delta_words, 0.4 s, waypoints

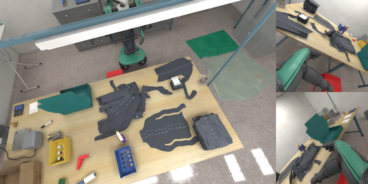R -598 1112 1274, 65 25 -72, -75 2 -66, 96, tips 15 -12 123, 21 106 124, 4 106 125, -13 107 122, -28 104 102. L -103 1217 1347, -75 45 -48, -60 -19 77, 96, tips 15 12 123, 21 -106 124, 4 -106 125, -13 -107 122, -28 -104 102. Base. Camera 1450, -7 90 44, 100 8 0

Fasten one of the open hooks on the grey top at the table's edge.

R left 2 tipaway 0 L left 1 tipaway 0 B514562478
